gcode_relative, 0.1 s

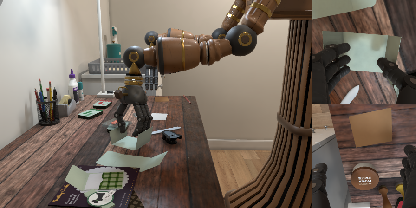R 579 -236 77, 0 0 -100, 0 100 0, 126, tips 0 -75 145, 23 74 147, 0 74 147, -23 74 147. L 603 362 45, 5 21 -98, 89 -46 -5, 47, tips 0 33 145, 23 -32 147, 0 -32 147, -23 -32 147. Camera 460 1236 372, 7 -96 -26, -100 -7 -1

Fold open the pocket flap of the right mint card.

T1 G91 G1 X0.4 Y0.2 Z-0.1
T2 G91 G1 X-0.1 Y0.1 Z-2.7 A0.0 B0.0 C0.0 S63.5
T2 M100 (thumb) 0.0 9.1 0.0
T2 M100 (index) 0.0 -8.3 0.0
T2 M100 (middle) 0.0 -8.3 0.0
T2 M100 (ring) 0.0 -9.7 0.0
